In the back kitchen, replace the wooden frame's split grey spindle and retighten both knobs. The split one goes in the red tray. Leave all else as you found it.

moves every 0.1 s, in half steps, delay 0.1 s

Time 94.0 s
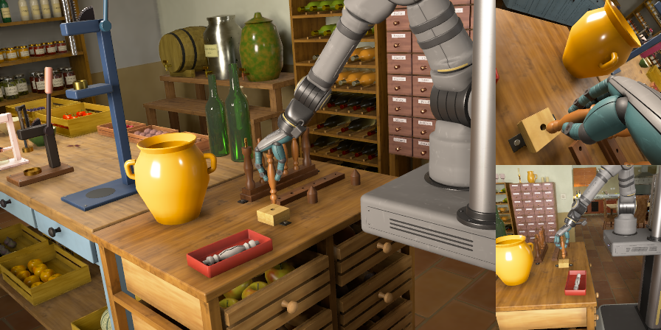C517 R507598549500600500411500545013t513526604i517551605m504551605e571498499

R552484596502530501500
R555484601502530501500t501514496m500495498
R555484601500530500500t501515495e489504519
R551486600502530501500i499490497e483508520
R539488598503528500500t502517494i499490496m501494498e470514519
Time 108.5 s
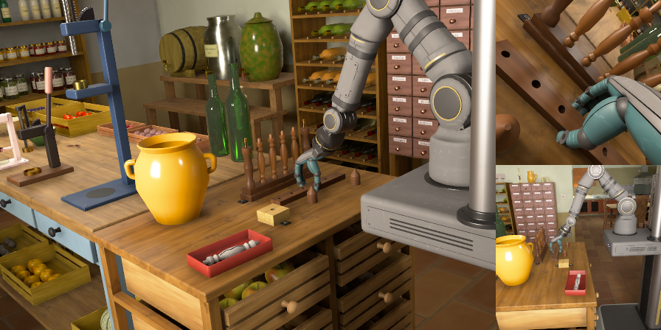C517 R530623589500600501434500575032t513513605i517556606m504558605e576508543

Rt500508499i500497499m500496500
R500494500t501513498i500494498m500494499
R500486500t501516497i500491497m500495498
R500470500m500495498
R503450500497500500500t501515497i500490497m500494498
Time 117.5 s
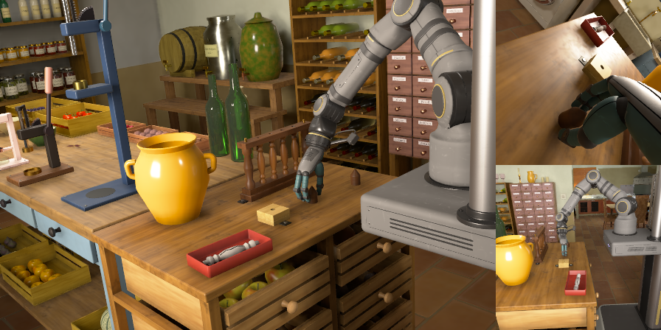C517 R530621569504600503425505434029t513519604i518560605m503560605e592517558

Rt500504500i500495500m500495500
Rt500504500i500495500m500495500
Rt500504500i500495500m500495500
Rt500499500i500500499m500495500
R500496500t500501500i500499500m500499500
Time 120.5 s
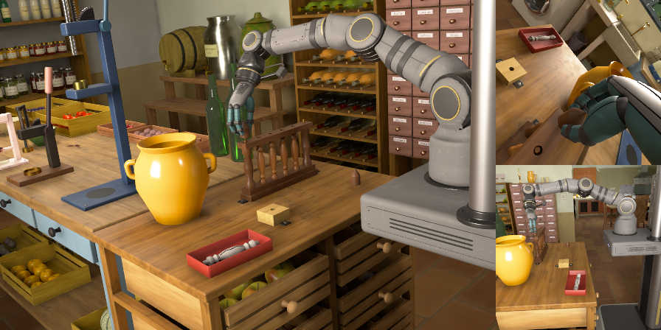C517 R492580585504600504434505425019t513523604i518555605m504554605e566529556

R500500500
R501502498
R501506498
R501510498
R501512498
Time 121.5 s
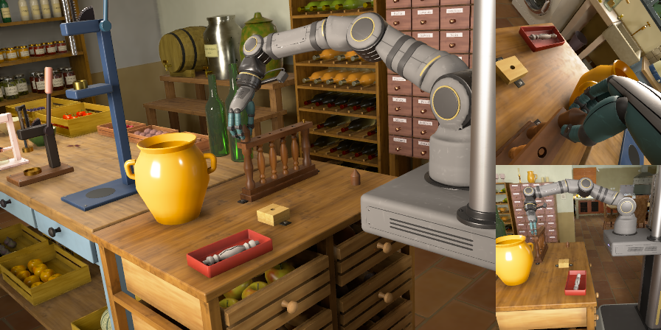C517 R492582585503600504434505425019t513523604i518554605m504553605e567529556

R502504501500506500500t503516495i499489496
R502504501500516500500t503517495i499488496m500495498
R500504503500536500500t503518495
R500504503501556498500
R500504503501588498500
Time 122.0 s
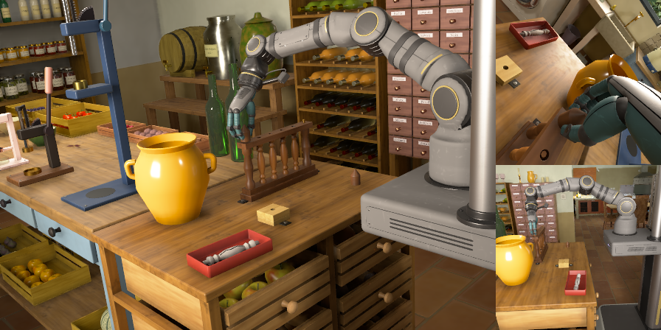C517 R492583585504600503418505443018t513523604i518554605m503553605e571523555

R500504503501614498500
R500504503500632500500
R502506504500638500500
R503506503500638500500
R503506503500634500500
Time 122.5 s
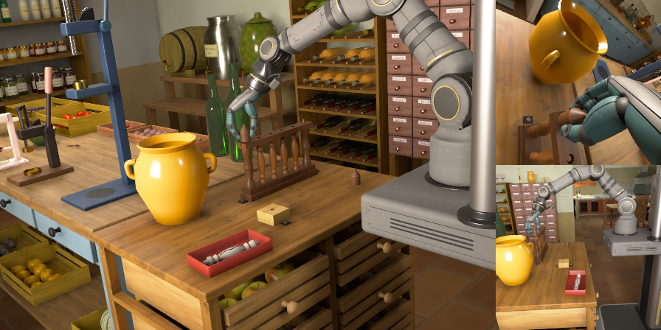C517 R492583585506600498404506527018t513523604i518554605m503553605e574505539

R502504504497634497500
R502504504491636492500
R502502507485638490500
R502502507482640490500
R505502507480640493500
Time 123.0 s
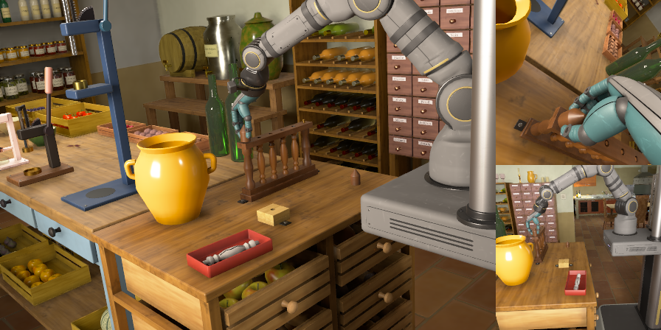C517 R492583585503599484473516595019t513522605i518553605m503552604e559507522

R506502505477640499500
R506502502478638504500
R507502501478638510500
R507502498480638514500t505520494i499490497m500497500
R505500497483638517500
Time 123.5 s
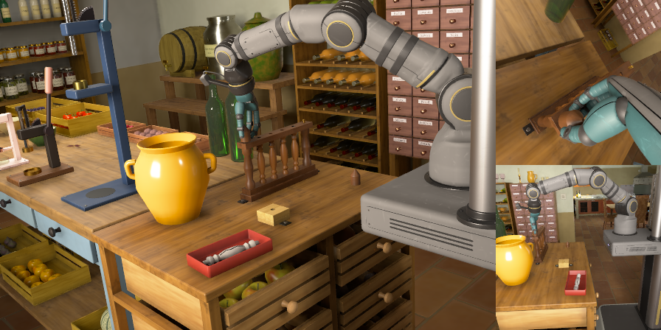C517 R493583585476595478566532568020t512521605i518553604m503553604e548520526

R504500495490638515500
R502500494495638509500
R498500493499640504500
R497500495499634504500
R497498497499596504500
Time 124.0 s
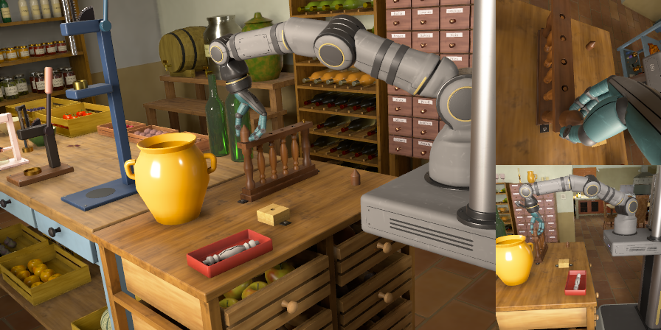C517 R493583584464593510590538477020t513521605i518554605m503553605e545529532

R497498500499552504500
hold
R499498504
hold
Rt503517495i499492498m500497499
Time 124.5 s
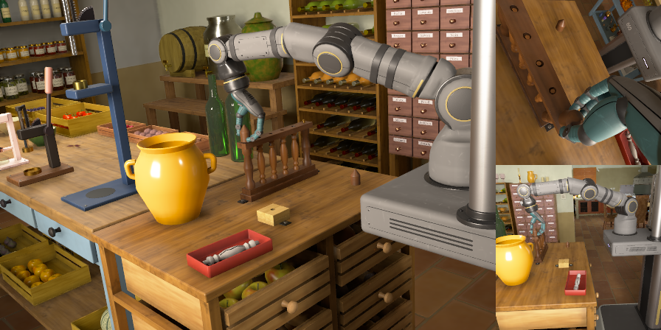C517 R493583584467593517582538458020t513521605i518554605m503553605e545531534

R499496504t501507499i500497500m500499500
R499494504t500499500i500501500m500501500
R499494504502496504500t500499500i500501500
R499496504500494503500t500498500i500501500m500502500
R499498504502482501500t500498500i500501500m500502500
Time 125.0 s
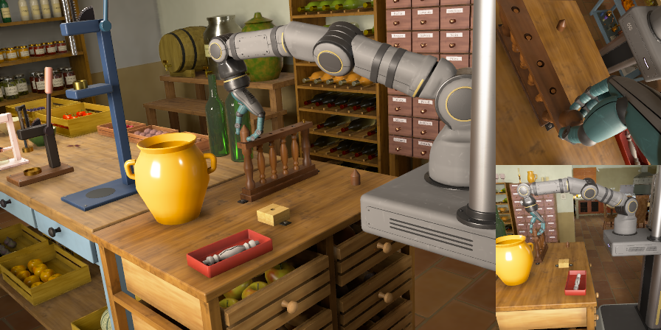C517 R493582584465592517583539459025t513519605i518557605m503555606e546531534

R500498506500466500500t500495500i500504500m500506500
R502500507500430500500t500496499i500507500m501508499
R503500508500396500500t500498499i500507500m501507499
R501498508500374500500t500501499i500504500m501503500
R499498507500364500500i500499500
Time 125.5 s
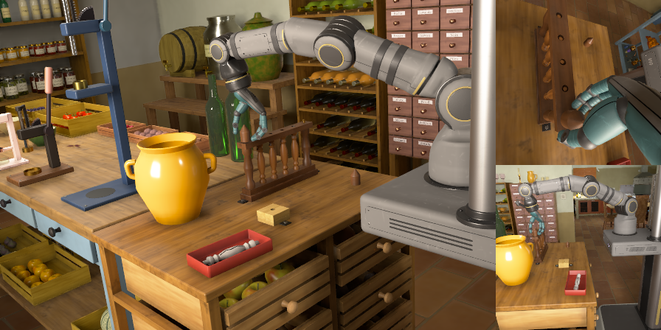C517 R493582585462592492590539519036t513516604i518564605m504563605e546526531

R498498509500362500500m500499500
R496500507500362500500
R496498505500364500500
R495498503500364500500
R495498503500362500500
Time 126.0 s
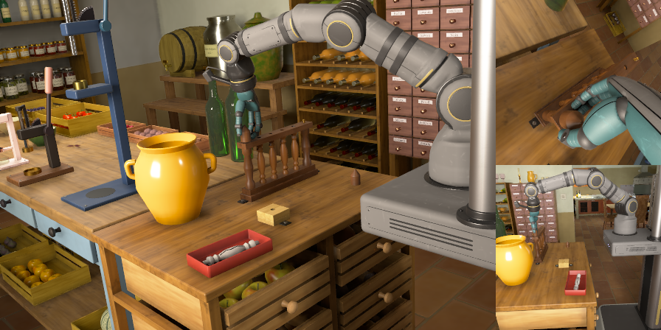C517 R492582585488592463529539587033t513516604i518562605m504562605e551517528

R493500502500362500500
R493500502500362500500
R493500499500362500500
R494498498500362500500
R495498496500364500500
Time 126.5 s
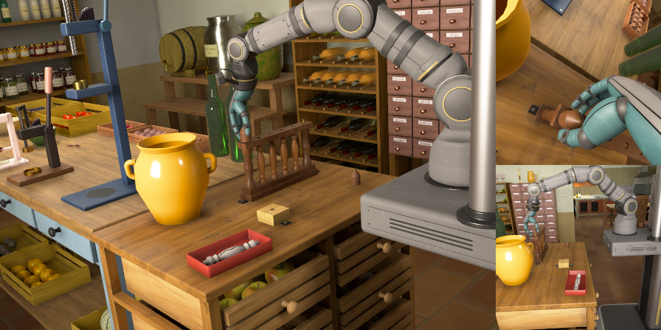C517 R492582585526592471438539568033t513516604i518562605m504562605e557514534

R497498495500364500500
R500500494500362500500
R501500493500362500500
R501500493498362499500
R502498494498362499500
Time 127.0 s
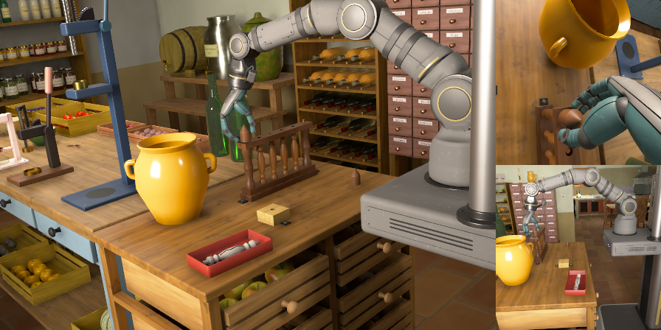C517 R492582585539592505409539490033t513516604i518562605m504562605e560518542

R505498494498362499500
R507500495499364502500
R507500495499364502500
R508500497500362500500
R508500497500362500500
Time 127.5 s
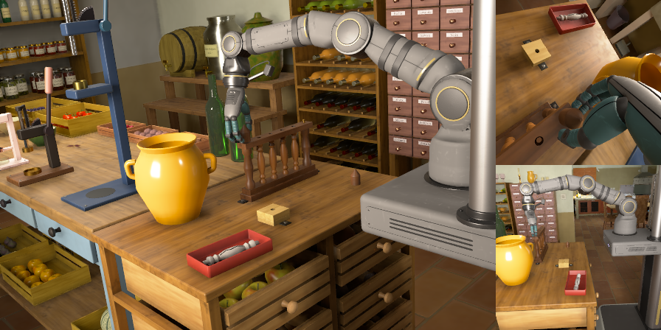C517 R492582585515592536463539416033t513516604i518562605m504562605e556528547

R510500498500362500500
R510500501498364499500
R509500502501362498500
R509498505501368498500
R506498502500404500500
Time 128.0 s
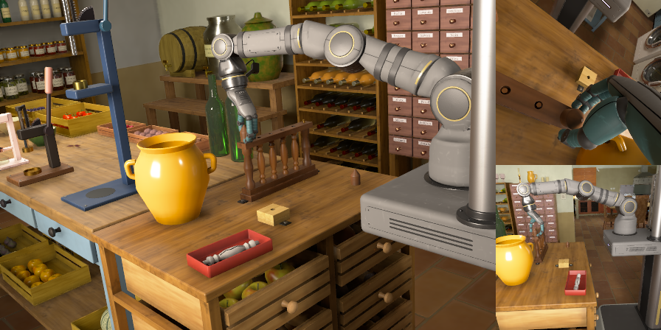C517 R493582585474592530561539431033t513516604i518562605m504562605e553532546

hold
hold
R500500503500498500500
hold
R502500501
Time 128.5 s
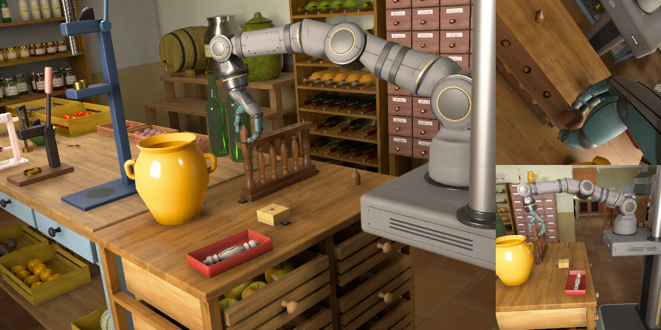C517 R493583585471592526569539439033t513516604i518562605m504562605e553532545

hold
hold
Rt500501500i500498500m500498500
Rt500504500i500495500m500496500
R500498500500502500500m500496500
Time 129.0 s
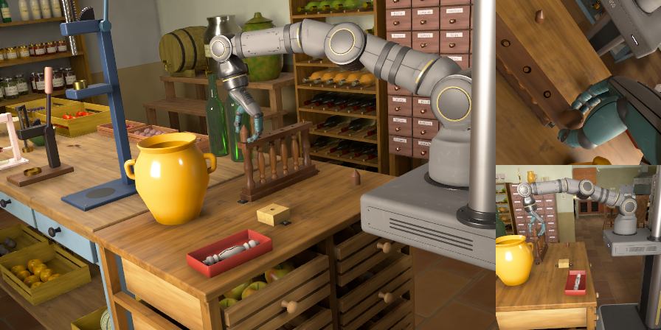C517 R493582585471592526569539439031t513517604i518560605m504561605e553532545

Rt500504500i500495500m500496500
R500500500500504500500t500504500i500496500m500496500
R502500501500506500500i500501500
R500500500500518500500i500497499m500499500
R500498500500536500500t501512497i500491497m500498499
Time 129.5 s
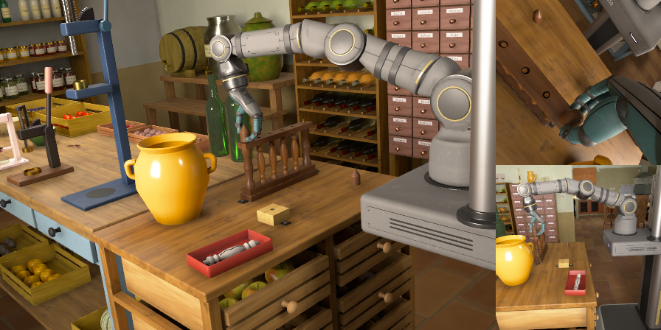C517 R493582585472592527566539436024t513521604i518558605m504556605e552532545

R497500497500572500500t501516495i499487496m500496498
R496500499500606500500i499489497
R493500499500630500500t502515495i499488497m500494498
R493498499502636501500t502515496
R492498501502638501500
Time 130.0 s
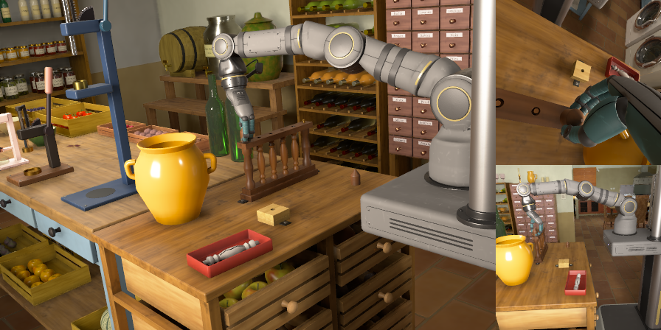C517 R492583584499592539504539408022t513522604i518556605m503556605e553532546

R492498503502638501500
R492498506499638502500
R493498508502638501500
R495498509502636501500t501519494i499488496
R496498510502636501500t501521493i499486496m500494498
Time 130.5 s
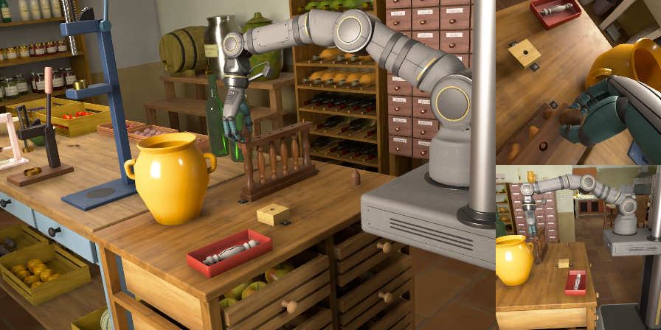C517 R492583585533592521422539451021t514522604i518556605m503555604e559523545

R498498511500638500500t501523492i499485495e505460464
R499498510500638500500
R501498511500638500500
R504498511500636500500
R505498510501638498500t502522493i500487496
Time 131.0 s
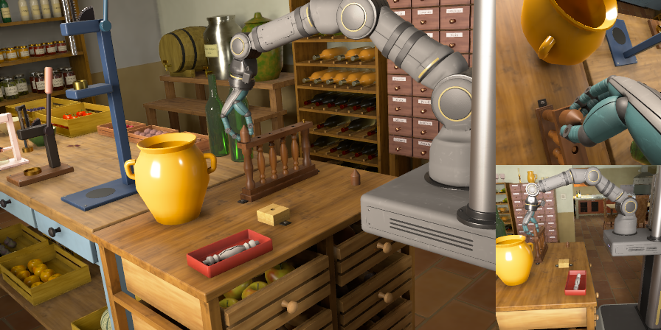C517 R492583585532592478423539551021t513522604i518555605m503555604e559515537

R506498508501638498500t501520493i500488496m501495498
R508498507501638498500t501519494m501496499
R509498505501636498500t501518494i499490497
R509498505500636497500t502518495
R509498502498638499500t503517495
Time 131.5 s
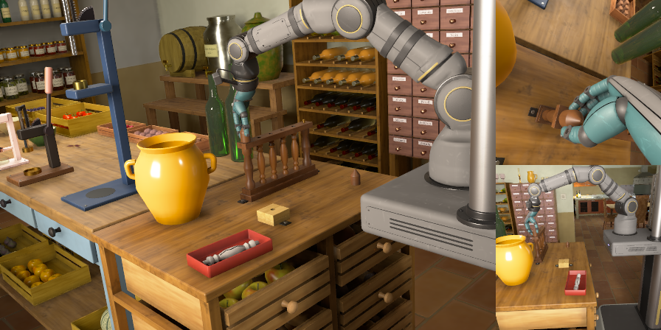C517 R492583585501592461496539592021t512521604i519555605m503555605e554515529

R510498501500638500500i499491497m500496499
R508498499500638500500
R508498497498638499500t504516496
R507498495498638499500i499492498
R505498494498638499500
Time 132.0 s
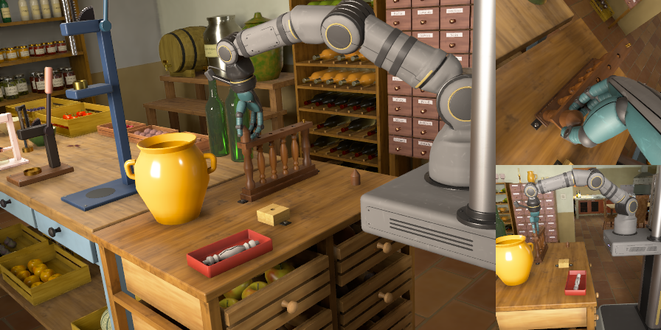C517 R493583585466592480578540548022t512521604i518555605m503555605e548521528

R502498494498636499500t504516495
R502500494500636500500
R500500494500630500500
R501500496500592500500t504514496i499490497
hold
